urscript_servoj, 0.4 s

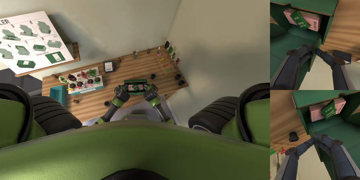R joints -29 -23 120 -40 -77 -41, 437 -110 141, 68 29 -68, -10 95 31, 0, tips 0 -7 144, 12 6 145, -12 8 146. L joints -35 -22 119 -42 -83 -34, 431 94 141, 69 -25 -68, 4 95 -31, 0, tips 0 7 143, 12 -6 146, -12 -7 146. Torso joints 710. Base. Head 0 69. Camera 83 0 910, 36 0 -93, 0 -100 0
servoj([-0.5145, -0.4055, 2.0863, -0.6936, -1.3355, -0.7119]) # right
rq_move(255) # right
set_thumb([0.000, -0.007, 0.144]) # right
set_index([0.012, 0.006, 0.145]) # right
set_middle([-0.012, 0.008, 0.146]) # right
servoj([-0.6172, -0.3824, 2.0726, -0.7339, -1.4474, -0.5951]) # left
rq_move(255) # left
set_thumb([0.000, 0.007, 0.143]) # left
set_index([0.012, -0.006, 0.146]) # left
set_middle([-0.012, -0.007, 0.146]) # left
set_torso([0.710])
set_base([0.000, 0.000, 0.0000])
set_head([-0.0014, 1.2000])

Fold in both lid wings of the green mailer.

servoj([-0.5851, -0.5160, 1.9713, -0.9615, -1.0584, -0.4533]) # right
set_thumb([0.000, 0.013, 0.132]) # right
set_index([0.012, -0.012, 0.136]) # right
set_middle([-0.012, -0.009, 0.137]) # right
servoj([-0.7161, -0.4885, 1.9508, -0.9861, -1.2117, -0.3492]) # left
set_thumb([0.000, -0.012, 0.133]) # left
set_index([0.012, 0.012, 0.137]) # left
set_middle([-0.012, 0.010, 0.137]) # left
set_base([0.000, 0.000, -0.0005])
